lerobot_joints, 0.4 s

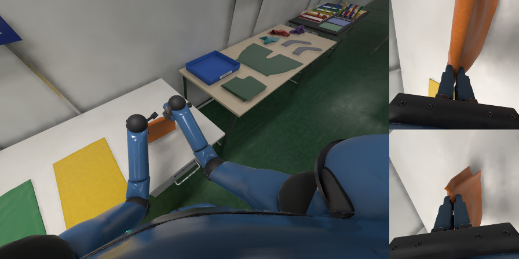R joints -23 27 96 1 -90 -91, 639 21 994, 49 23 -84, -77 -34 -54, 9. L joints -12 14 117 -19 -103 117, 566 181 994, 49 22 -84, -77 -34 -54, 9. Torso joints 681. Base. Head -12 55. Camera 101 -15 1596, 56 -12 -82, -21 -98 0
{"right_j1.pos": -22.5, "right_j2.pos": 27.4, "right_j3.pos": 95.6, "right_j4.pos": 1.2, "right_j5.pos": -90.4, "right_j6.pos": -91.3, "right_grip.pos": 9, "left_j1.pos": -12.5, "left_j2.pos": 13.6, "left_j3.pos": 117.5, "left_j4.pos": -19.1, "left_j5.pos": -103.0, "left_j6.pos": 117.4, "left_grip.pos": 10, "t1.pos": 681.4, "forward.pos": 0.0, "left.pos": 0.0, "turn_left.pos": 0.0, "pan.pos": -12.1, "tilt.pos": 55.0}

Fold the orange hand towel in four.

{"right_j1.pos": -22.5, "right_j2.pos": 27.9, "right_j3.pos": 94.7, "right_j4.pos": 1.8, "right_j5.pos": -89.6, "right_j6.pos": -93.0, "right_grip.pos": 6, "left_j1.pos": -12.8, "left_j2.pos": 13.6, "left_j3.pos": 117.6, "left_j4.pos": -20.6, "left_j5.pos": -103.5, "left_j6.pos": 119.1, "left_grip.pos": 6, "t1.pos": 681.4, "forward.pos": 0.0, "left.pos": 0.1, "turn_left.pos": 0.0, "pan.pos": -12.1, "tilt.pos": 55.0}
